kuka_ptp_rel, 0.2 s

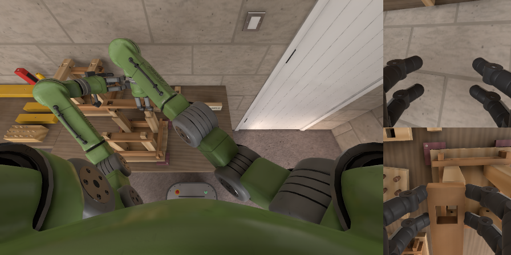R joints -44 38 54 16 51 -136 -84, 493 204 293, 0 0 -100, -100 1 0, 35, tips 18 -26 145, 18 25 146, -18 25 145, -18 -26 145. L joints 38 -9 57 79 86 -111 -91, 581 342 349, 76 -38 -53, 36 92 -14, 55, tips 18 36 146, 18 -35 147, -18 -36 146, -18 36 146. Torso joints 797. Base. Head 0 63. Camera 96 4 823, 45 0 -89, 0 -100 0

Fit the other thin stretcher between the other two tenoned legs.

R: PTP_REL {A1 -1.14, A2 -1.29, A3 -0.03, A4 0.80, A5 -0.87, A6 1.19, A7 0.29}
R: GRIP(20.7)
L: PTP_REL {A1 -0.06, A2 0.10, A3 -0.07, A4 -0.09, A5 -0.10, A6 0.08, A7 -0.05}
L: GRIP(55.4)
